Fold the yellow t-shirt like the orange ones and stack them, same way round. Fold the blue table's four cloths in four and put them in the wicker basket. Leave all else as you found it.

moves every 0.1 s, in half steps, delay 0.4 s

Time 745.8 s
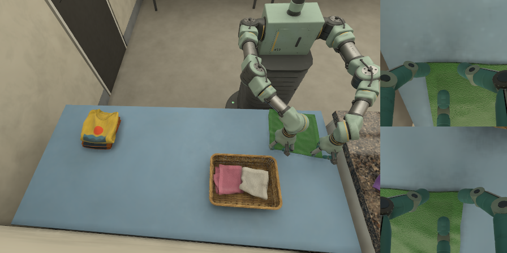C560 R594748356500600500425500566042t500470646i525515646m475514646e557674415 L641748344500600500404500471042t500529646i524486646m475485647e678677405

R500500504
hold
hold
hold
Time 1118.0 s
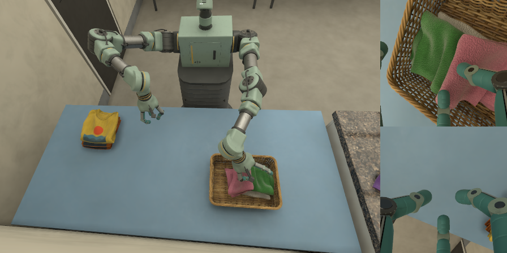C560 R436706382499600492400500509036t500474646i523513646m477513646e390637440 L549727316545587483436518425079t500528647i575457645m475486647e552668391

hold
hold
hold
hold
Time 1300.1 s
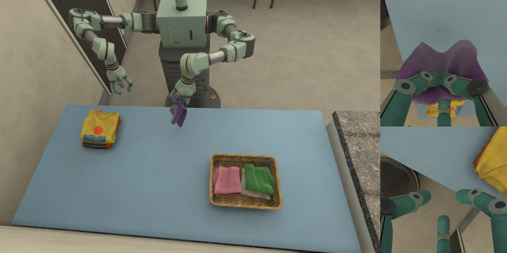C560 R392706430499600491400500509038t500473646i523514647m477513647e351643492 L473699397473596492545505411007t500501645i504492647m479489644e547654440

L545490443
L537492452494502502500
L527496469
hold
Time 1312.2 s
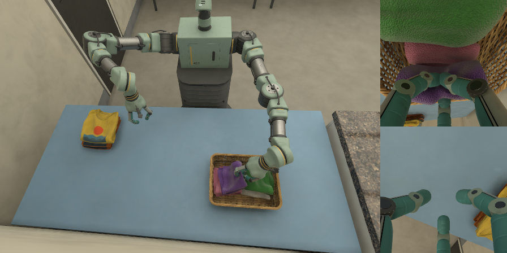C560 R422706383499600491400500509038t500473646i523514647m477513647e380643445 L540732315455589495539515409007t500501645i504491647m478489644e572680388

L493520509500500504500
L495512508
hold
L498500507
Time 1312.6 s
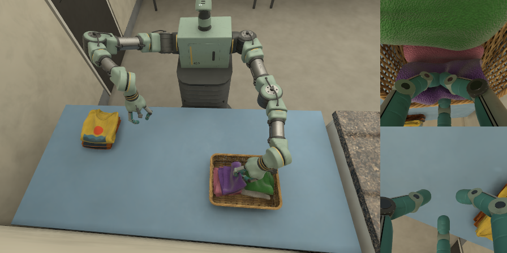C560 R422706383499600491400500509038t500473646i523514647m477513647e380643445 L538735315454589496538516409007t500501645i503491647m478489645e572681388

Lt500486492
hold
hold
hold
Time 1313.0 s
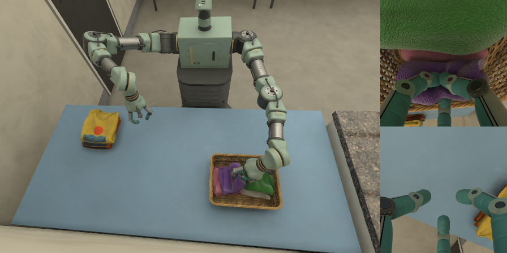C560 R422706383499600491400500509038t500473646i523514647m477513647e380643445 L537738315453588496537516409007t500501645i503491646m478489645e572683388

Lt500490494i485513489m512505495
Lt500508499i501503496m504501498
Lt500525501i519493500m494495501
Lt500529501i526489500m491493502
Lt500531500i528488501m490492502
Lt500518500i516494501m494496502
Lt500507500i506498500m498499500
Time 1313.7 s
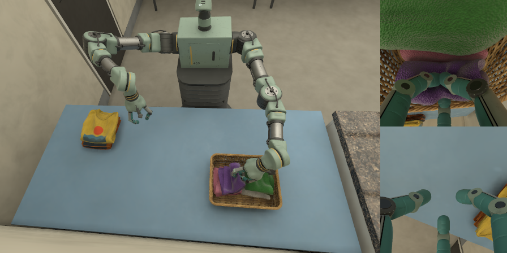C560 R422706383499600491400500509038t500473646i523514647m477513647e380643445 L537738315453588496537516409007t500501646i503491647m478489645e572683388

hold
Lt500496499i494503498m507504498
Lt500490498i486508496m514508496
Lt500486496i481511493m519511493
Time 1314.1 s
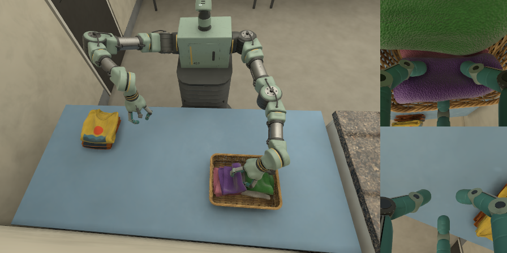C560 R422706383499600491400500509038t500473646i523514647m477513647e380643445 L537738315453588496537516409056t500536646i531482646m469482647e572683388

Lt500490497i488507496m512507496
Lt500495500i496503500m504502500
Lt500500502i502499503m498499503
Lt500502502i503498503m496498503
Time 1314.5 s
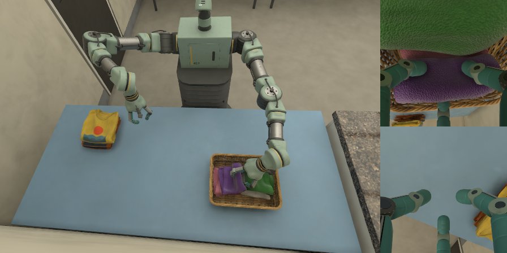C560 R422706383499600491400500509038t500473646i523514647m477513647e380643445 L537738315453588496537516409051t500535646i529483646m472484646e572683388

Lt500501501
Li502499502m498499502
Lt500501501i502499501
Li502499501m499499501
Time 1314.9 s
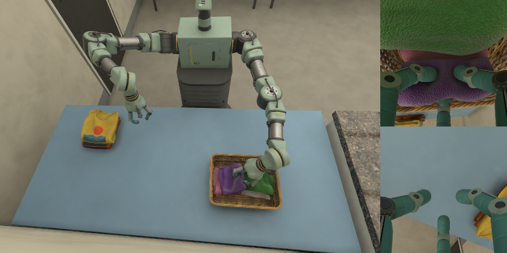C560 R422706383499600491400500509038t500473646i523514647m477513647e380643445 L537738315453588496537516409025t500524644i517491643m484491643e572683388

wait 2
L501496508500500496500t500501501i502499501m498499501
L503494507498498490500t500508501i508495501m492495501
L503492507497498482500t500514501i514492501m485491501
L505492507497498475500t500515500i515491500m484491500
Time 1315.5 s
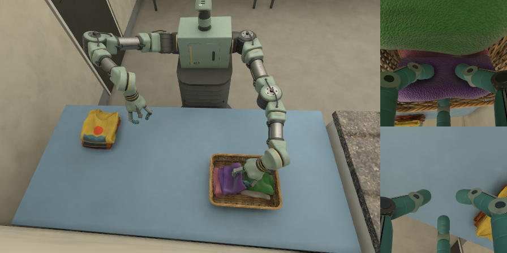C560 R422706383499600491400500509038t500473646i523514647m477513647e380643445 L537738315453588496537516409032t500526646i520489646m481489646e572683388

L505492507497498469500
L505492507498498467500
L505490507497498463500
L505490507497498463500
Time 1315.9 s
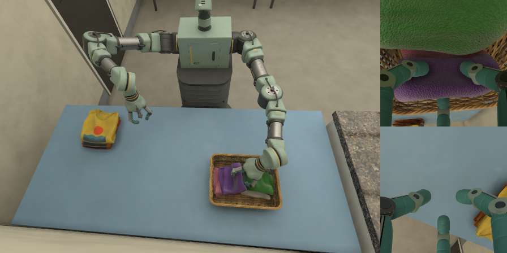C560 R422706383499600491400500509038t500473646i523514647m477513647e380643445 L538737315458591495539513409052t500536647i529483647m471483647e572682388

L507490506497498463500
L504490505497498465500
L506490504498498467500
L504490505497498469500
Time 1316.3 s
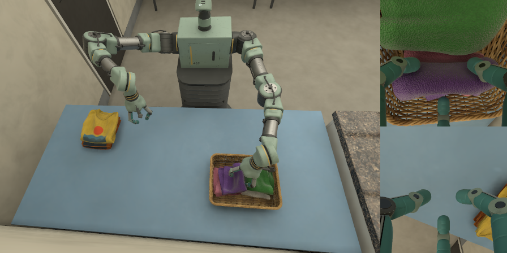C560 R422706383499600491400500509038t500473646i523514647m477513647e380643445 L539737315475597494542505409070t500543647i537479646m463479646e570678388

L505492507496500472500
L503494507498500477500
L505494507499500485500
hold
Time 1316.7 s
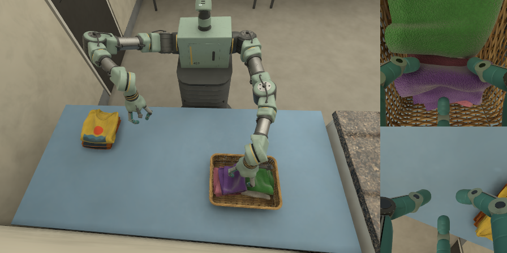C560 R422706383499600491400500509038t500473646i523514647m477513647e380643445 L540736315495600492542495410070t500543647i537479646m463478646e565675388

hold
hold
hold
hold
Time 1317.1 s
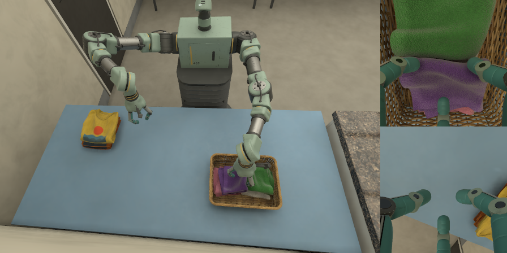C560 R422706383499600491400500509038t500473646i523514647m477513647e380643445 L540735315507599491542489410070t500543647i537479646m463478646e560674388

L502500506
L504500505
hold
hold
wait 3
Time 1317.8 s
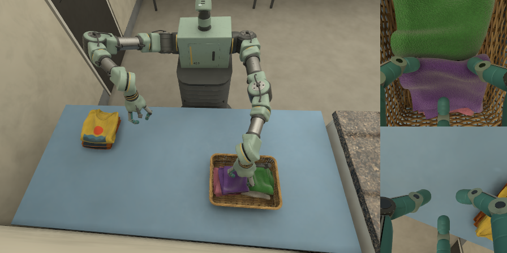C560 R422706383499600491400500509038t500473646i523514647m477513647e380643445 L541735315507599491542489410070t500543647i537479646m463478646e559674388

L503482507
L505466507499500503500
L507444508
L510432509500500504500
L514420514500500506500
L520410518499498509500
L526406529497496510500
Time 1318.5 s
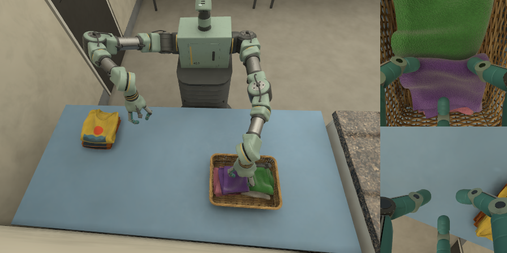C560 R422706383499600491400500509038t500473646i523514647m477513647e380643445 L541734315507599491542489410070t500543647i537479646m463478646e559673388

L531406537497494510500
L534412545496492508500
L535420549496492508500
L536430551496490506500
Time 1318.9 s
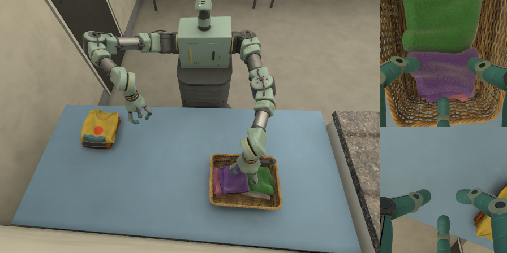C560 R422706383499600491400500509038t500473646i523514647m477513647e380643445 L542722316504599490542490410070t500543647i537479646m463478646e562666389

L537440552497490503500
L535452549496492501500
L531462544498494501500
L522476530498496501500
